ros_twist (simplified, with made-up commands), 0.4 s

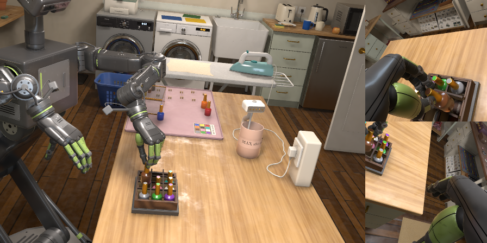R 387 -313 1057, 0 0 -100, 99 15 0, 96, tips 15 -12 123, 21 106 124, 4 106 125, -13 107 122, -28 104 102. L 520 -90 983, 9 -4 -99, -92 38 -10, 5, tips 15 -37 124, 24 -60 126, 6 -55 125, -10 -43 56, -22 -42 51. Base. Camera 969 -1081 1626, -30 86 -41, 92 38 11

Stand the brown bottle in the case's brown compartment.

right_twist: {linear: {x: 0.000, y: 0.000, z: 0.000}, angular: {x: 0.00, y: 0.00, z: 0.00}}
right_gripper: {position: 0.096}
right_thumb: {thumb_x: 0.000, thumb_y: 0.000, thumb_z: 0.000}
right_index: {index_x: 0.000, index_y: 0.000, index_z: 0.000}
right_middle: {middle_x: 0.000, middle_y: 0.000, middle_z: 0.000}
right_ring: {ring_x: 0.000, ring_y: 0.000, ring_z: 0.000}
right_little: {little_x: 0.000, little_y: 0.000, little_z: 0.000}
left_twist: {linear: {x: 0.000, y: 0.001, z: -0.093}, angular: {x: 0.00, y: 0.00, z: 0.00}}
left_gripper: {position: 0.000}
left_thumb: {thumb_x: -0.002, thumb_y: 0.008, thumb_z: 0.003}
left_index: {index_x: 0.001, index_y: -0.006, index_z: -0.001}
left_middle: {middle_x: 0.000, middle_y: -0.004, middle_z: 0.001}
left_ring: {ring_x: 0.000, ring_y: 0.001, ring_z: 0.006}
left_little: {little_x: 0.002, little_y: 0.003, little_z: 0.005}
cmd_vel: {linear: {x: 0.000, y: 0.000}, angular: {z: 0.000}}
